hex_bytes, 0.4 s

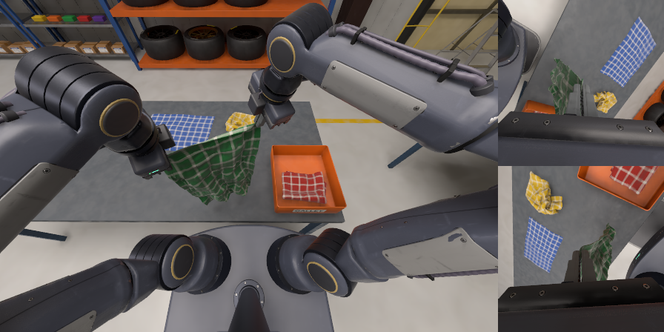R 28 312 337, -18 93 32, 44 37 -82, 3. L -197 313 216, -17 93 32, -44 -36 83, 2. Base. Head 0 58. Camera 1581, 0 85 53, 100 0 0

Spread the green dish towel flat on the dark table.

76EA6B74170A8CAA34FFF81A7CF81A8F2758A1AFFE800800800800800
